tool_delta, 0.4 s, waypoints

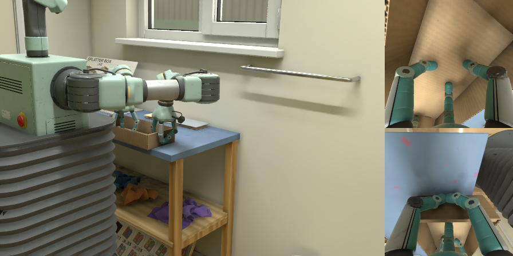R -109 461 1517, -9 99 7, -94 -6 -32, 14, tips 0 -13 143, 6 -4 144, -22 12 144. L -283 467 1673, 0 100 1, -33 -1 95, 55, tips 0 39 146, 29 -17 145, -29 -17 145. Base. Camera 483, 1 26 97, 100 -2 0

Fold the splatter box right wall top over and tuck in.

R498499499501500499494t500516492i475491481m524486486 L501499510501501501508t500501500i505497502m495498501 B500500500
